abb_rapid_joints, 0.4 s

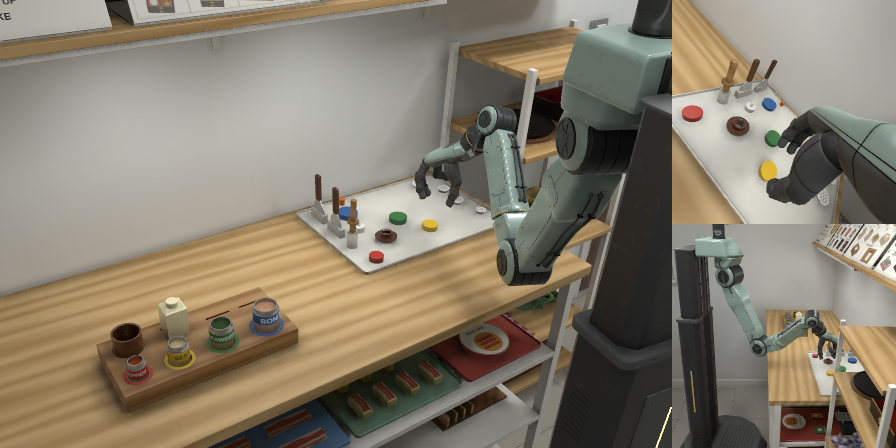R joints 17 22 111 25 -103 -31, 622 -61 115, 0 1 -100, 90 45 0, 54, tips 19 20 149, 31 93 150, 8 93 150, -13 48 79. Torso joints 638. Base. Camera -670 796 928, 79 -35 -51, -40 -92 2
MoveAbsJ [17.0,21.9,111.2,25.5,-103.4,-30.7], vmax, fine, tool0;
g_MoveTo 54.0;
Set_thumb [19.4,19.9,148.8];
Set_index [30.9,92.9,150.1];
Set_middle [8.1,93.1,149.8];
Set_ring [-13.3,48.1,79.3];
Set_torso [637.8];
Set_base [0.0,0.0,0.0];

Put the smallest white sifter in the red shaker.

MoveAbsJ [25.1,25.8,102.5,24.2,-98.3,-32.1], vmax, fine, tool0;
g_MoveTo 53.8;
Set_thumb [19.3,20.0,148.8];
Set_ring [-13.3,48.1,79.4];
